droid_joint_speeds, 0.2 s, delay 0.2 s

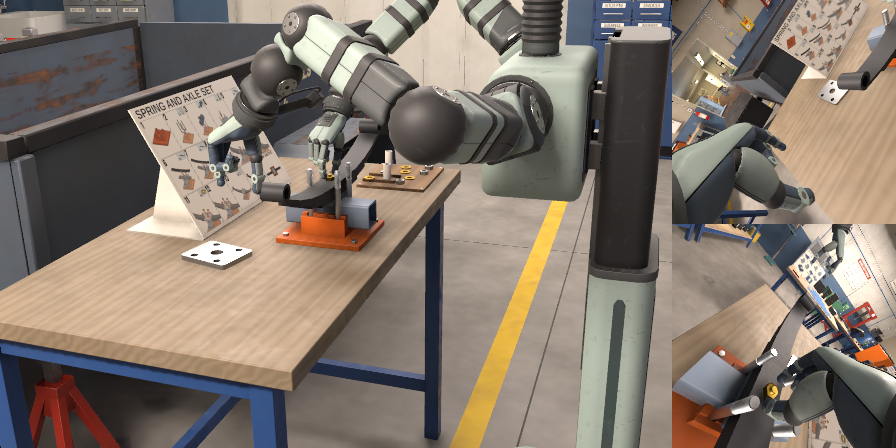R joints 138 19 22 110 -10 -22 -70, 465 -60 935, 1 4 -100, 22 97 4, 15, tips 12 20 104, 13 58 105, 5 37 62, -8 34 55. L joints 159 80 52 112 77 -10 -71, 437 376 1041, 1 0 -100, -97 26 -1, 39, tips 12 -4 104, 12 -75 106, 5 -36 62, -8 -33 55. Torso joints 679. Base. Camera -121 1406 1388, 34 -88 -34, -93 -35 -3

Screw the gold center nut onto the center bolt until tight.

[-0.52, -0.50, -0.01, -1.08, -0.58, -1.60, -1.04, 0.82, 0.000, 0.000, 0.000, 0.000, 0.000, 0.000, 0.000, 0.000, 0.000, 0.000, 0.000, 0.000, 0.00, 0.00, 0.00, 0.01, 0.01, 0.00, 0.01, 0.51, 0.000, 0.000, 0.000, 0.000, 0.000, 0.000, 0.000, 0.000, 0.000, 0.000, 0.000, 0.000, 0.000, 0.000, 0.000, 0.00]
